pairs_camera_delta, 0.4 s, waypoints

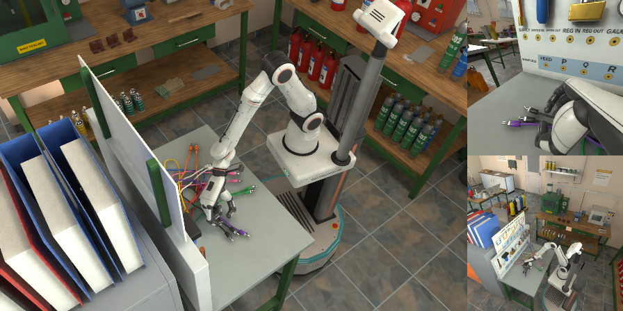R -33 273 1565, 37 85 38, -72 52 -46, 10, tips 24 44 155, 25 89 157, 8 62 106, -14 57 94, -30 56 84. Base. Camera 1409, 1 -64 -77

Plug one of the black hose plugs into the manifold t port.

position x=+13 y=+23 z=+7 rotation rx=+0.1 ry=+1.2 rz=+1.3 grip=-5 thumb thumb_x=+0 thumb_y=+3 thumb_z=+1 index index_x=+0 index_y=-4 index_z=+0 middle middle_x=+1 middle_y=+0 middle_z=+0 ring ring_x=-1 ring_y=+0 ring_z=+0 little little_x=+1 little_y=+0 little_z=-1 | base forward=+0 left=+0 turn_left=+0.0
